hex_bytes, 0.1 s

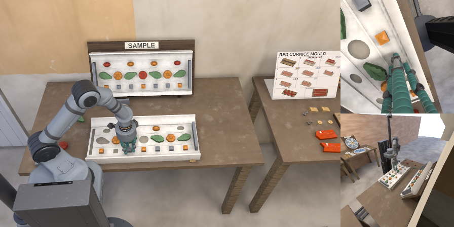R -199 1267 818, -1 100 0, 34 0 -94, 35. Base. Camera 1314, 1 76 64, 100 -2 0

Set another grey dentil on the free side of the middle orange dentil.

8027FF7E8800800800AB9800800800
